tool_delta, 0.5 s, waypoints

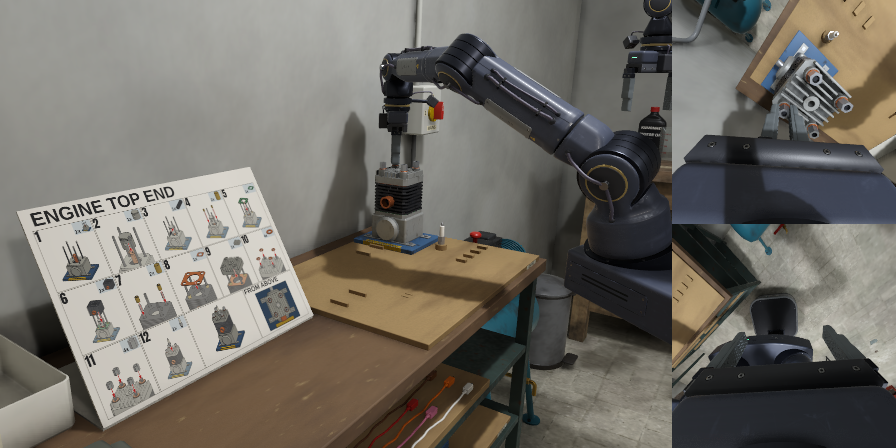R 726 88 1335, 0 100 0, 96 0 29, 110. L 151 228 1423, -1 100 0, -5 0 -100, 13. Base. Camera 1298, 0 27 96, 100 0 0

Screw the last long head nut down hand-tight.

R500500500500500500500 L500500500500500502512 B500500500
